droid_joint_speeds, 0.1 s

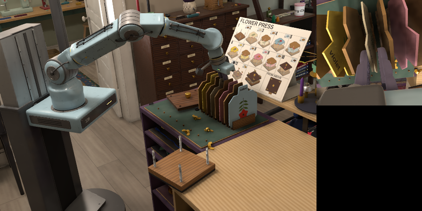R joints -1 59 38 64 -46 62 -36, 713 241 183, 16 21 -97, 82 -58 1, 13. Torso joints 570. Base. Camera 1143 -1207 788, -42 80 -42, 90 42 -10

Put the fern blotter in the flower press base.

[0.00, 0.00, 0.00, 0.00, 0.00, 0.00, 0.00, 1.00, 0.000, 0.000, 0.000, 0.00]
